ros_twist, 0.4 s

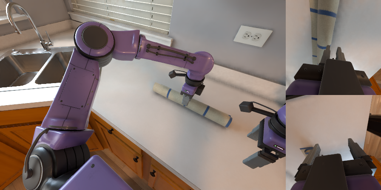R 446 -131 110, 0 0 -100, -100 -1 0, 94. L 553 125 71, 9 0 -100, -100 0 -9, 23. Base. Camera 114 49 508, 56 43 -71, 61 -79 0

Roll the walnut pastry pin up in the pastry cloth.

right_twist: {linear: {x: 0.000, y: 0.000, z: 0.000}, angular: {x: 0.00, y: 0.00, z: 0.00}}
right_gripper: {position: 0.094}
left_twist: {linear: {x: 0.058, y: 0.000, z: -0.021}, angular: {x: 0.00, y: 0.00, z: 0.00}}
left_gripper: {position: 0.023}
cmd_vel: {linear: {x: 0.000, y: 0.000}, angular: {z: 0.000}}
